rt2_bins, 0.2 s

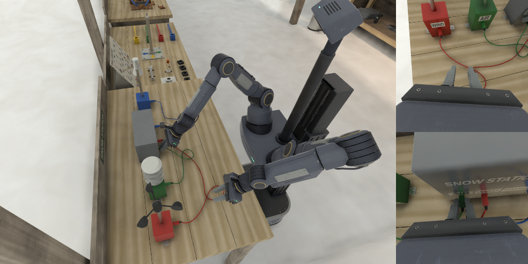R 646 -106 48, 60 0 -80, 0 -100 0, 14. L 463 258 127, 60 -19 -78, -30 -96 0, 29. Base. Camera 668 621 1010, -19 -62 -76, -97 26 3

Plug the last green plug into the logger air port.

0 128 128 128 128 128 128 188 128 128 128 128 128 128 188 128 128 128
